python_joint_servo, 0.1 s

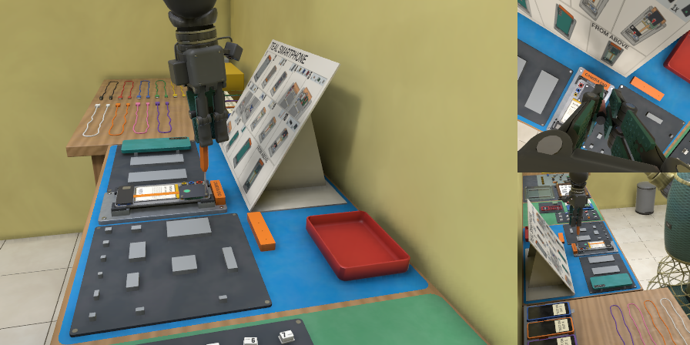R joints 133 20 57 99 -56 -68 52, 727 28 142, 12 3 -99, 18 -98 -1, 13. Torso joints 420. Camera 603 -649 359, 28 88 -39, 96 -29 2
arm.servo_j([2.324, 0.350, 0.998, 1.726, -0.977, -1.186, 0.910])
arm.gripper.move(0.013)
torso.move(0.420)

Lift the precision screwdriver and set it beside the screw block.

arm.servo_j([2.327, 0.344, 0.987, 1.722, -0.969, -1.188, 0.981])
arm.gripper.move(0.008)
